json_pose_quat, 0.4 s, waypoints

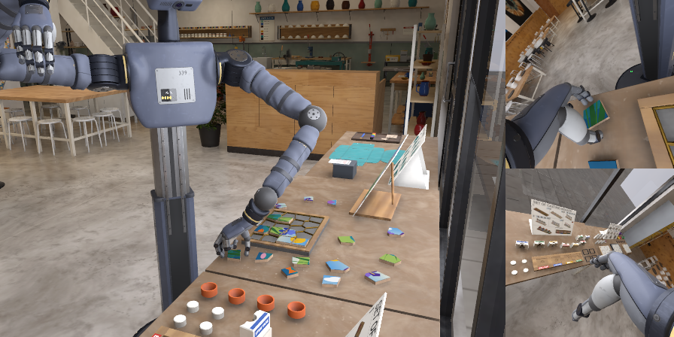R 479 -340 638, 0 0 -100, 100 0 0, 96, tips 15 -12 123, 21 106 124, 4 106 125, -13 107 122, -28 104 102. L 322 119 18, -1 0 -100, 35 94 0, 63, tips 15 -7 124, 24 -86 125, 7 -86 126, -10 -40 66, -22 -39 59. Camera 1532 -256 696, -90 33 -29, 35 94 -1
{"right": {"position": [0.479, -0.340, 0.638], "rotation": [0.000, -0.707, -0.707, 0.000], "gripper": 0.096, "thumb": [0.015, -0.012, 0.123], "index": [0.021, 0.106, 0.124], "middle": [0.004, 0.106, 0.125], "ring": [-0.013, 0.107, 0.122], "little": [-0.028, 0.104, 0.102]}, "left": {"position": [0.322, 0.119, 0.018], "rotation": [0.003, -0.175, -0.984, -0.001], "gripper": 0.063, "thumb": [0.015, -0.007, 0.124], "index": [0.024, -0.086, 0.125], "middle": [0.007, -0.086, 0.126], "ring": [-0.010, -0.040, 0.066], "little": [-0.022, -0.039, 0.059]}}

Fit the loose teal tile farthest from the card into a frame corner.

{"left": {"position": [0.322, 0.119, 0.016], "gripper": 0.051, "thumb": [0.015, -0.016, 0.124], "index": [0.024, -0.078, 0.125], "middle": [0.007, -0.077, 0.126], "ring": [-0.010, -0.040, 0.065], "little": [-0.021, -0.039, 0.059]}}
